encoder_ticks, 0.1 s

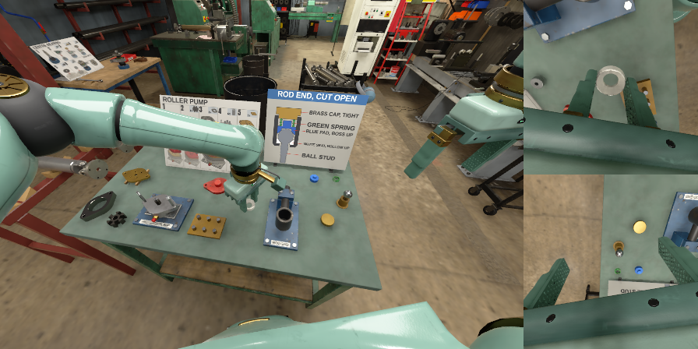R joints 16 131 -3 128 154 -87 53, 301 -367 348, 1 0 -100, 0 100 0, 110. L joints 105 6 -114 95 122 -80 149, 412 -15 143, 0 1 -100, -66 75 0, 34. Torso joints 392. Base. Camera 127 -11 569, 67 -10 -73, -14 -99 0
2225,3541,2019,3509,3803,1055,2653,110,3247,2115,755,3130,3434,1142,3745,34,392,0,0,2048

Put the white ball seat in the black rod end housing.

2205,3534,2024,3509,3784,1069,2655,110,3254,2112,761,3130,3443,1136,3740,22,392,0,0,2048
